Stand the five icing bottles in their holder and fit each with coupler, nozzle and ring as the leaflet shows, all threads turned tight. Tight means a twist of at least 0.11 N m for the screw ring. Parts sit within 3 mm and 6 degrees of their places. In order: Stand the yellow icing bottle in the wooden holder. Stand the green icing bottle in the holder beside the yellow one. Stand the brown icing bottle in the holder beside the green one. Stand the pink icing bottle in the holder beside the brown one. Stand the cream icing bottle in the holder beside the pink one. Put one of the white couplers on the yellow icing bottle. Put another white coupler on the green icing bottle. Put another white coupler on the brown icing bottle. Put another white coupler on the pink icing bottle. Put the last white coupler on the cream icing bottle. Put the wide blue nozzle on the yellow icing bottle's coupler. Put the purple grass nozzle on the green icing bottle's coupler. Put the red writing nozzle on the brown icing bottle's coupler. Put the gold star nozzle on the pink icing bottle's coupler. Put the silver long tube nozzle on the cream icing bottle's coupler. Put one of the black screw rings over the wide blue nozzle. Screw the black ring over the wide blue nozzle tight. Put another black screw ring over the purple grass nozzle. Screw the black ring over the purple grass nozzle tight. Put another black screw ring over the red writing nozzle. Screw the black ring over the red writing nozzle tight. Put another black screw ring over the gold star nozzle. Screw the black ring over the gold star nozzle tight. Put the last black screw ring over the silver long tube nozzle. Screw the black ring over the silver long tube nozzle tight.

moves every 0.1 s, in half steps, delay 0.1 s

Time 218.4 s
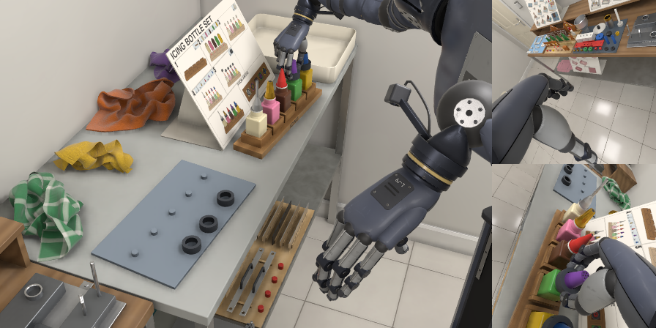C537 R535715637501600500422500437035t514521624i524571625m506571625r490540561l479540555e599655595 L539638383500600500590500544096t515512623i521394624m504394625r487393622l472396602e618620344

R502500501502608501500r500500497l500500498
R501500503499608502500
R502500501499608502500t503515497r500501497l500501498e554554432
R502500501502606501500e528562428
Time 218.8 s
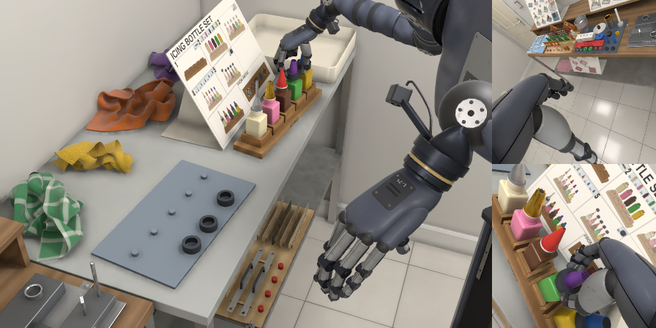C537 R535715637501600500401501512035t514521624i524571625m506571625r491540559l479540553e616665583 L539637383500600500590500544096t515512623i521394624m504394625r487393622l472396602e618620344

R502500501502604501500
R502502501500602500500r499501499l500501498e483558440
R500502500500604500500
R502502501500608500500
